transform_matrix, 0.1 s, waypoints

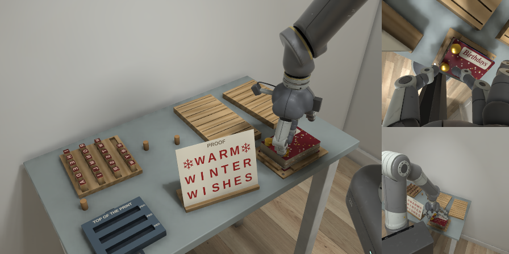R 246 -284 84, 0 0 -100, -47 -88 0, 29, tips 0 -27 176, 30 123 158, 0 25 178, -30 125 157. Base. Camera 445 464 692, 5 -80 -60, -100 -4 -2
matrix: 0.884 -0.467 -0.003 0.246 -0.467 -0.884 -0.003 -0.284 -0.001 0.004 -1.000 0.084; gripper: 0.029; thumb: 0.000 -0.027 0.176; index: 0.030 0.123 0.158; middle: 0.000 0.025 0.178; ring: -0.030 0.125 0.157
base: 0.000 0.000 0.000

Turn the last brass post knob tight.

matrix: 0.991 0.132 0.000 0.246 0.132 -0.991 0.004 -0.284 0.000 -0.004 -1.000 0.082; index: 0.030 0.126 0.156; ring: -0.030 0.125 0.158
base: 0.000 0.000 -0.001
